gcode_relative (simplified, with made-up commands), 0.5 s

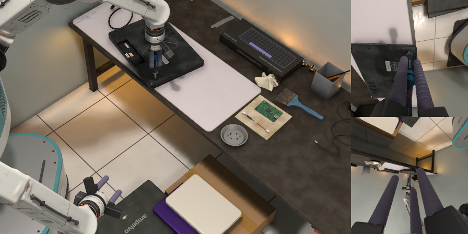R 472 -185 160, 22 79 -57, -70 -28 -66, 48. L 589 371 125, 0 -1 -100, -66 -75 0, 17. Camera 648 -1043 1582, 1 62 -78, 100 2 3

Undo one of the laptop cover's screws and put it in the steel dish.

T2 G91 G1 X0.4 Y-0.3 Z3.5 A0.1 B0.1 C26.3 S0.3
